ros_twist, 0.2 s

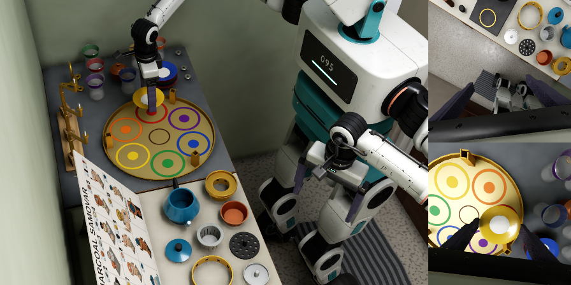R 441 -426 91, -1 0 -100, -24 -97 1, 99. L 300 240 258, 0 0 -100, 43 -90 0, 128. Base. Camera 957 722 1352, -36 -53 -76, -86 51 5

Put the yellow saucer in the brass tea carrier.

right_twist: {linear: {x: 0.134, y: 0.143, z: -0.032}, angular: {x: 0.00, y: 0.00, z: 0.00}}
right_gripper: {position: 0.091}
left_twist: {linear: {x: 0.000, y: 0.000, z: 0.000}, angular: {x: 0.00, y: 0.00, z: 0.00}}
left_gripper: {position: 0.128}
cmd_vel: {linear: {x: 0.000, y: 0.000}, angular: {z: 0.00}}
